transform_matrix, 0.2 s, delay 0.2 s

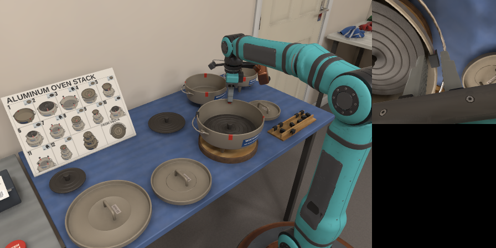R 474 -347 150, 0 0 -100, 34 -94 0, 21. Camera 154 708 762, 37 -74 -57, -90 -44 -1
matrix: 0.941 0.339 0.001 0.474 0.339 -0.941 -0.003 -0.347 0.000 0.003 -1.000 0.150; gripper: 0.021

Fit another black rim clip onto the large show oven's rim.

matrix: 0.963 0.271 -0.001 0.428 0.271 -0.963 -0.002 -0.355 -0.001 0.001 -1.000 0.176
